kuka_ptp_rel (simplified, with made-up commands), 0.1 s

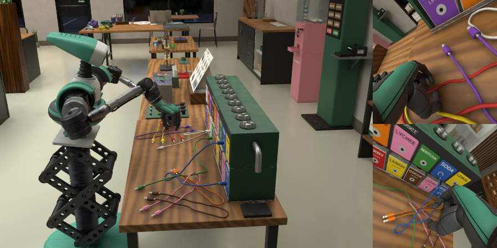R joints 103 85 -75 124 -107 82 -130, 467 -328 262, 1 0 -100, 98 -18 1, 14, tips 15 27 124, 15 67 126, 7 43 74, -10 41 66, -21 39 59. L joints 63 81 -81 117 34 -58 81, 475 363 -5, 1 -1 -100, -91 -41 0, 8, tips 17 -30 106, 18 -63 107, 6 -43 74, -10 -40 66, -21 -39 60. Torso joints 231. Base. Camera 455 -1890 875, 5 93 -36, 100 -5 -2

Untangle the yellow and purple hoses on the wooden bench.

R: GRIP(14.0)
L: GRIP(8.7)
L: SET_thumb({thumb_x 0.5, thumb_y -1.9, thumb_z 0.7})
L: SET_index({index_x 0.1, index_y 1.1, index_z 0.4})
